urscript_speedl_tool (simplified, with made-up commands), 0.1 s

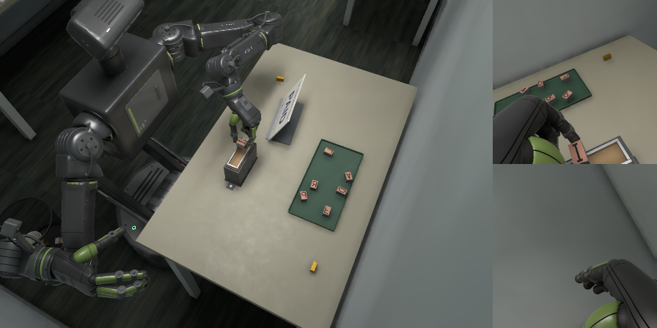R -244 711 236, 84 24 49, 53 -17 -83, 96, tips 15 -12 123, 21 106 124, 4 106 125, -13 107 122, -28 104 102. L -42 931 647, -18 93 -32, -88 0 48, 12, tips 15 -29 124, 15 -67 125, 6 -45 62, -10 -43 56, -22 -42 51. Base. Camera 1079, -2 85 52, 100 3 0

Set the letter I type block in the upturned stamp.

right: speedl(in_tool([0.000, 0.000, 0.000, 0.00, 0.00, 0.00]), a=5)
right: rq_move(0)
right: set_thumb([0.000, 0.000, 0.000])
right: set_index([0.000, 0.000, 0.000])
right: set_middle([0.000, 0.000, 0.000])
right: set_ring([0.000, 0.000, 0.000])
right: set_little([0.000, 0.000, 0.000])
left: speedl(in_tool([-0.020, 0.010, 0.035, 0.03, 0.00, -0.08]), a=5)
left: rq_move(255)
left: set_thumb([0.000, 0.000, 0.000])
left: set_index([0.000, 0.000, 0.000])
left: set_middle([0.000, 0.000, 0.000])
left: set_ring([0.000, 0.000, 0.000])
left: set_little([0.000, 0.000, 0.000])
set_base([0.000, 0.000, 0.00])
